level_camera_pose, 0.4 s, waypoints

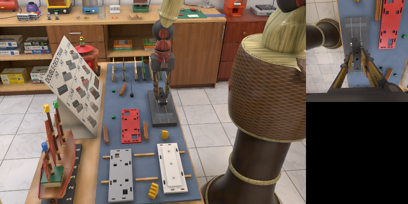R 43 620 990, 0 100 0, -100 0 -10, 27. Base. Camera 711, 1 56 83, 100 -1 0
R511655498500600500400500490027 B500500500

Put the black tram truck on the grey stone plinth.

R511660498500600500400500490015
